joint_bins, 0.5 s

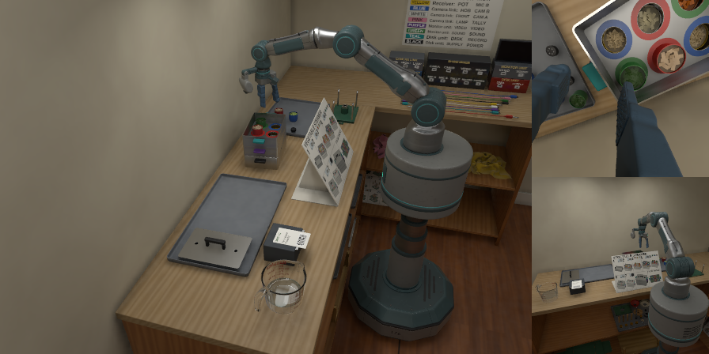R joints 5 50 57 0 73 35, 738 -63 223, 0 0 -100, 65 76 0, 58. Torso joints 252. Base. Camera 160 1692 1116, 26 -78 -58, -96 -29 -3

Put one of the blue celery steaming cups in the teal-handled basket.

159 131 140 129 112 95 165 128 128 128 128
